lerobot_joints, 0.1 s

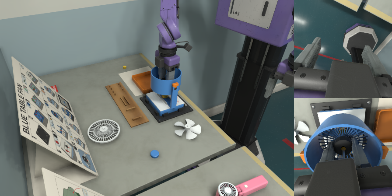R joints 121 5 35 86 -27 -59 69, 531 -66 127, 0 0 -100, -10 -99 0, 39. L joints 164 17 -9 123 -10 -46 16, 410 335 207, 0 0 -100, 0 -100 0, 94. Torso joints 784. Base. Camera 1108 516 668, -50 -61 -61, -77 63 0
{"right_j1.pos": 121.4, "right_j2.pos": 4.8, "right_j3.pos": 35.3, "right_j4.pos": 85.7, "right_j5.pos": -27.1, "right_j6.pos": -59.3, "right_j7.pos": 68.9, "right_grip.pos": 41, "left_j1.pos": 163.7, "left_j2.pos": 17.2, "left_j3.pos": -9.0, "left_j4.pos": 123.0, "left_j5.pos": -9.8, "left_j6.pos": -46.4, "left_j7.pos": 15.7, "left_grip.pos": 100, "t1.pos": 783.7, "forward.pos": 0.0, "left.pos": 0.0, "turn_left.pos": 0.0}

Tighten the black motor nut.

{"right_j1.pos": 123.6, "right_j2.pos": 1.7, "right_j3.pos": 31.4, "right_j4.pos": 85.8, "right_j5.pos": -21.6, "right_j6.pos": -56.7, "right_j7.pos": 83.6, "right_grip.pos": 31, "left_j1.pos": 163.7, "left_j2.pos": 17.2, "left_j3.pos": -8.9, "left_j4.pos": 123.0, "left_j5.pos": -9.8, "left_j6.pos": -46.4, "left_j7.pos": 15.7, "left_grip.pos": 100, "t1.pos": 783.6, "forward.pos": -0.1, "left.pos": 0.0, "turn_left.pos": 0.0}
